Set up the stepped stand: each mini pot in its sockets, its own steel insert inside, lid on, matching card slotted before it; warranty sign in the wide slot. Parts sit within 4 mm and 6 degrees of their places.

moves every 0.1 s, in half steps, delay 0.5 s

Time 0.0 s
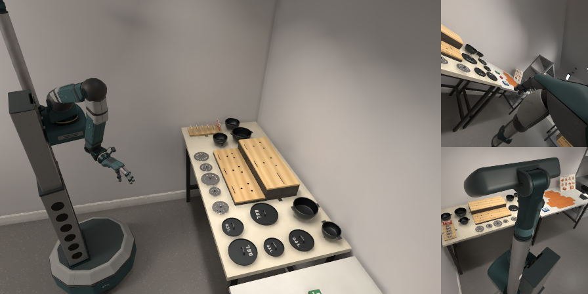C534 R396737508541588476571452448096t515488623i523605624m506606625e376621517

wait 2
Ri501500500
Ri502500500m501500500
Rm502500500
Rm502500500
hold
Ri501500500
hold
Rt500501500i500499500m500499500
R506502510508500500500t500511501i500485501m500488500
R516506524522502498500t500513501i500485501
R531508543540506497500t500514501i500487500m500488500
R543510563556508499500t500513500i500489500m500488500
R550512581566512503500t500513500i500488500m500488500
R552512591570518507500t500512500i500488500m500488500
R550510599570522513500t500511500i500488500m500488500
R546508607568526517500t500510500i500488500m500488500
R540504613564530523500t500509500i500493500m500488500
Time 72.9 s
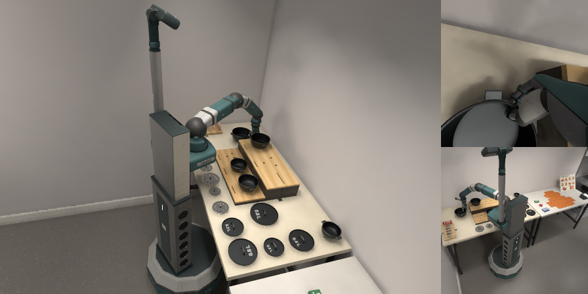C534 R574780684445580524572560467004t516539622i524558625m506558625e533672621

R500454498
R502426496500502500500
R506402488500504500500
R508390478500506500500
R509386468498510502500
R509390456498514502500
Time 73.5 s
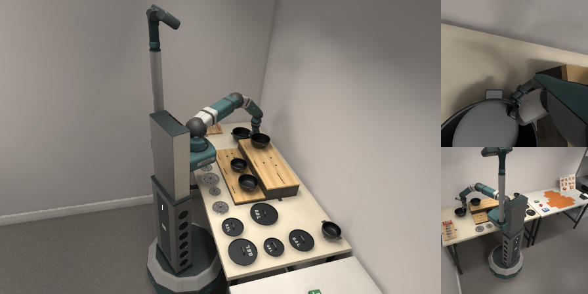C534 R574779684444580524572560466003t516541622i524559626m507559625e533671620

R509392446498518502500
R511400432498522502500t499508498i498487495m498488495
R513408422498526502500
R514418414498530502500
R514426408498534502500
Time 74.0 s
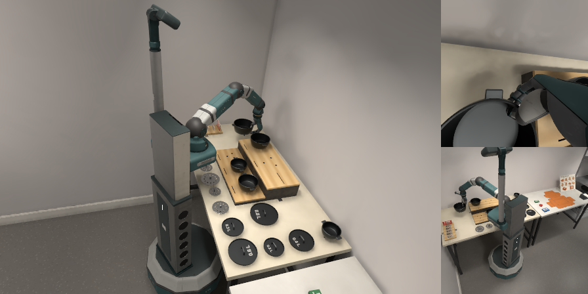C534 R575756681446580527571560463003t516541622i524559626m507559625e531652615

R514438404498536502500
R514446402498536500500
R516456400500538500500
R516462402498538500500
R514470404498538502500
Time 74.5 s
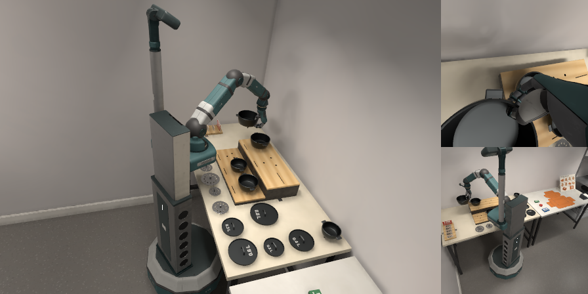C534 R578732663453580538561560448003t515541622i525558625m505558625e527629601

R512476406498538502500
R512484406498538500500
R514490406500538500500
R514496408500538500500
R512500412500538500500
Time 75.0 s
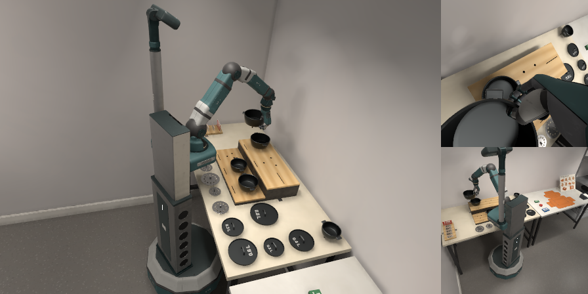C534 R582720639469580551540560431003t515541622i525558625m505558625e521616585

R512508414500538500500
R512516414500538500500t500507497i496487495m500489494
R510528412500538500500
R510540416500538500500
R511558422500536500500
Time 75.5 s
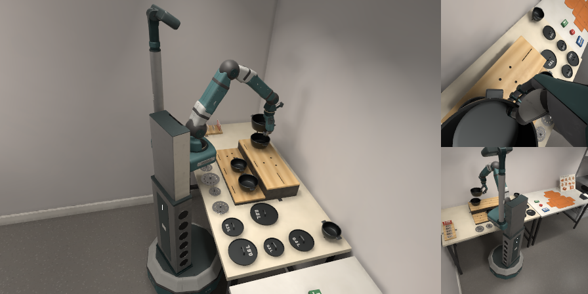C534 R586718615488580558513560421003t515541622i525558625m505558625e518610574

R509574430500530498500
R505582448500522498500
R503582466500514498500
R502566482500508496500
R500546490500504496500
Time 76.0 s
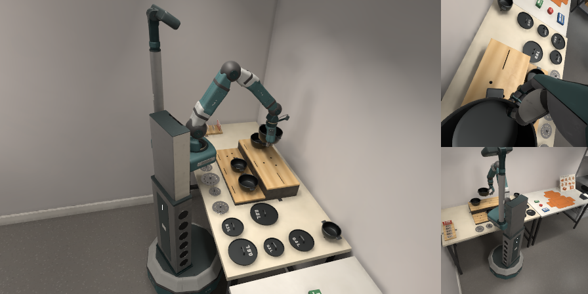C534 R589725593508581558484559421003t515540622i523558625m505557625e520610567

R498520494
R498502496t498508497i499486494
hold
hold
R500498496502496492500
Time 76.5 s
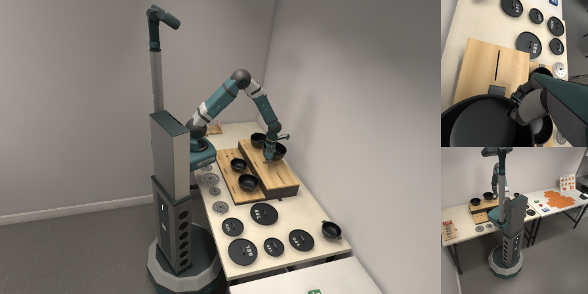C534 R592747581518581556469558425003t516540622i523558625m506557625e533618565

R500504496502492490500
R498510496502492490500
R498514498502494490500
R498514498t500507498i497489495
R498514500
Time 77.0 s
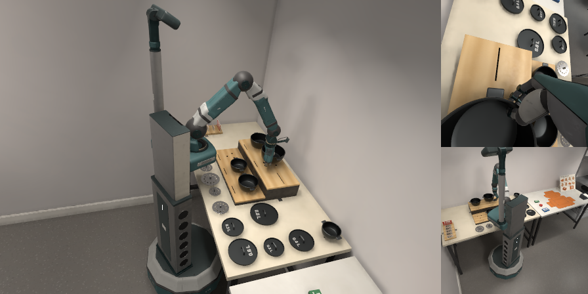C534 R592750581519581555469558425003t515540622i524557625m506557625e535620565

R498514500
R496516502
R498512504t501509497i498492497m500492496
hold
Rt501510497m500495498
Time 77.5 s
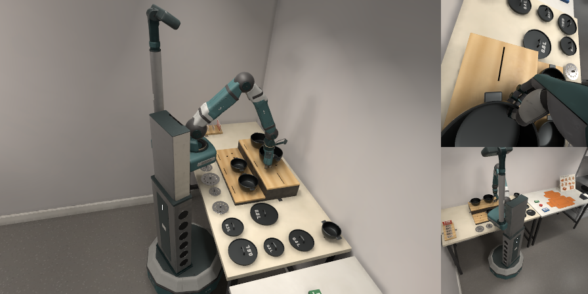C534 R592754580521579557477561424002t514540622i524556624m506558625e536621565

hold
R498502504
R498492506
R498482506
R498476504
